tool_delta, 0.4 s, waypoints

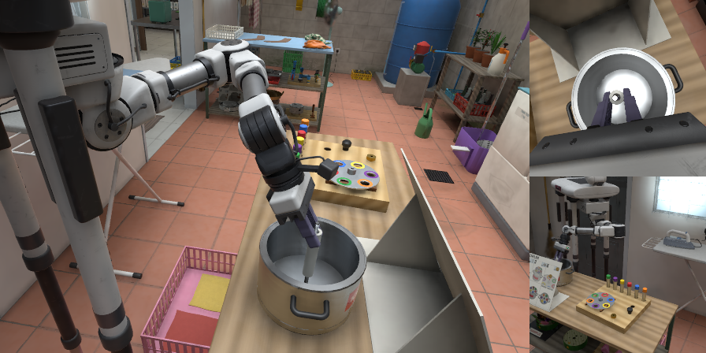R 120 411 471, 49 86 -14, -28 0 -96, 21. Base. Camera 570, 4 52 85, 100 -7 0

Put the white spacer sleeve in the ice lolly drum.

R482499533500500500490 B500500500
